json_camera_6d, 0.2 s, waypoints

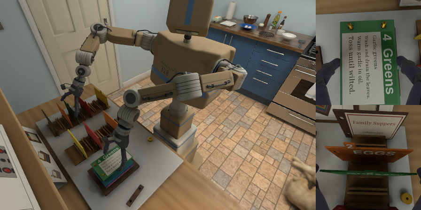R -516 18 968, -45 87 19, -72 -48 50, 126, tips 0 -92 135, 0 91 135. L -198 240 737, -36 88 32, -72 -48 51, 98, tips 0 58 146, 0 -57 147. Base. Camera 786, 4 -74 -67
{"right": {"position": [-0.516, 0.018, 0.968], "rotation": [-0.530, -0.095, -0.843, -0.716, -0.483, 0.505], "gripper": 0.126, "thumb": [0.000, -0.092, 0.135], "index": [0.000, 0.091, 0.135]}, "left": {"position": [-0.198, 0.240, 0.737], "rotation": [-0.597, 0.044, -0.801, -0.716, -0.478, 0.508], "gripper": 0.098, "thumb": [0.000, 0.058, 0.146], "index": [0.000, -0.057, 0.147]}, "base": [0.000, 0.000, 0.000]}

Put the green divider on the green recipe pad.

{"right": {"position": [-0.515, 0.019, 0.968], "rotation": [-0.530, -0.095, -0.843, -0.716, -0.483, 0.504], "gripper": 0.126, "thumb": [0.000, -0.087, 0.137], "index": [0.000, 0.086, 0.139]}, "left": {"position": [-0.198, 0.251, 0.747], "rotation": [-0.597, 0.044, -0.801, -0.716, -0.478, 0.508], "gripper": 0.083, "thumb": [0.000, 0.052, 0.147], "index": [0.000, -0.047, 0.148]}, "base": [0.000, 0.000, 0.000]}
